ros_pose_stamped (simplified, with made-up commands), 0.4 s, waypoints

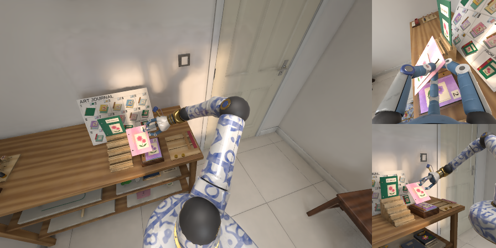R 577 -91 1004, 49 79 -37, 45 -60 -66, 8, tips 0 -4 142, 13 8 147, -14 9 147. Base. Camera 2 98 1601, 55 -46 -70, -65 -76 0
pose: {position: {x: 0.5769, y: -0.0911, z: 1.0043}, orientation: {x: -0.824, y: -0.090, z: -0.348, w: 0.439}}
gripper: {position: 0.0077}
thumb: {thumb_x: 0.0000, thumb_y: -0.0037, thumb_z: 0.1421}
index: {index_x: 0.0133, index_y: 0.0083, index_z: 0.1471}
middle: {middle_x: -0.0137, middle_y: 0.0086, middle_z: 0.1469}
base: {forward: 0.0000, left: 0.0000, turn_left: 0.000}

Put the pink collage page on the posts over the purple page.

pose: {position: {x: 0.5538, y: -0.1459, z: 0.9645}, orientation: {x: -0.851, y: 0.036, z: -0.174, w: 0.495}}
gripper: {position: 0.0000}
thumb: {thumb_x: 0.0000, thumb_y: 0.0025, thumb_z: 0.1389}
index: {index_x: 0.0114, index_y: 0.0007, index_z: 0.1448}
middle: {middle_x: -0.0125, middle_y: 0.0006, middle_z: 0.1448}
base: {forward: 0.0000, left: 0.0001, turn_left: 0.000}
